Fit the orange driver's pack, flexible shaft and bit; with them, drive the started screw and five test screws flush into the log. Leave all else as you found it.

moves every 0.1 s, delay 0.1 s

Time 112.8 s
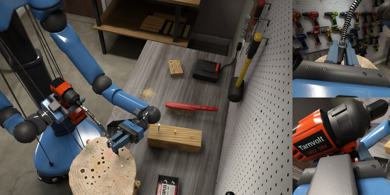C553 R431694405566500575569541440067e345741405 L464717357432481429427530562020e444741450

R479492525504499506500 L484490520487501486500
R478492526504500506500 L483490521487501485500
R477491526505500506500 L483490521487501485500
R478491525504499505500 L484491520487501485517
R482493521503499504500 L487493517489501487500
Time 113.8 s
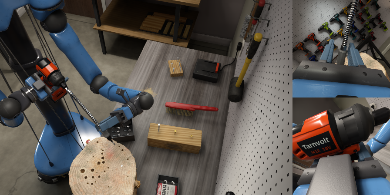C553 R414689426566500575563555445065e337751414 L453712372425486436449574543037e439748457

L520504521500499500500
L524506527501498501500
L525511534504494503500
L525515540506490505500
L524517544507489506500
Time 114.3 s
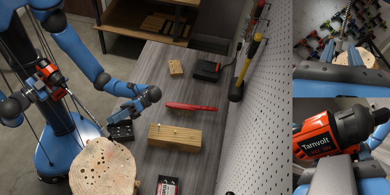C553 R414689426565499576563555446065e337751414 L465715384428486432446572543037e443749464

L524517544508489506500
L524517543508488506500
L522515540507489506500
L513509525504494504500
L503503509
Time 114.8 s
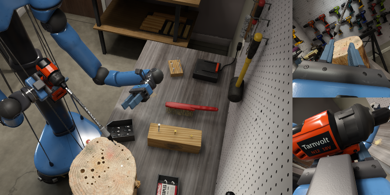C553 R414689426565499576563555446065e337751414 L479725407446490416429559539037e438756479

L499500500500500500500
L499499499
L500500503501499500500
L509506520503495502500
L519513538506490505500
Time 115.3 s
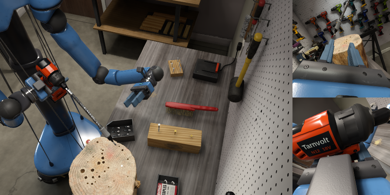C553 R414689425565499576563555446065e337751414 L480726410448491415427557538037e437756480

L524516545507488507500
L524517546508487507500
L523518546508487507500
L523517545508487507500
L523517545508487507500
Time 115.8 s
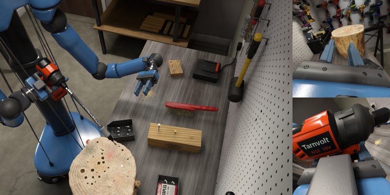C553 R414689426565499576563555446065e337751414 L493735433469498405414543527037e434759491

L523517546508487507500
L523517547508487507500
L523517547508487507500
L522517547508487507500
L522517547508486508500
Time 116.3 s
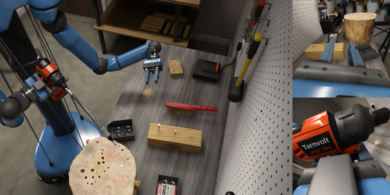C553 R414689426565499576563555446065e337751414 L507745458493510401404528510037e435758500

L521517547508486507500
L521517548508486507500
L521517549509486508500
L521517549509486508500
L521517549508486507500
